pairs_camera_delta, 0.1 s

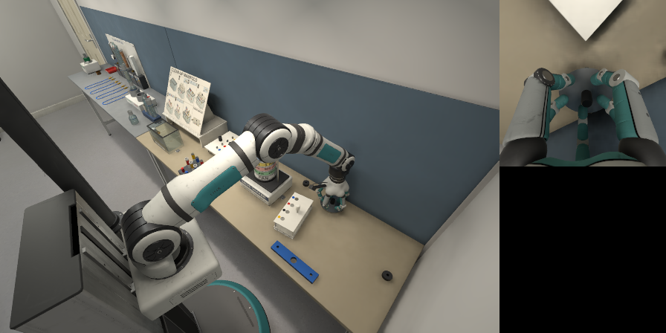R 359 154 1039, 9 72 69, 71 -53 46, 50, tips 0 -33 146, 32 -11 147, 19 27 147, -19 27 147, -32 -11 147. Base. Camera 1696, -9 -72 -69

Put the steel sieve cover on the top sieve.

position x=+0 y=+0 z=+0 grip=-11 thumb thumb_x=+0 thumb_y=+7 thumb_z=+0 index index_x=-7 index_y=+3 index_z=+0 middle middle_x=-4 middle_y=-6 middle_z=+0 ring ring_x=+4 ring_y=-6 ring_z=+0 little little_x=+7 little_y=+3 little_z=+0
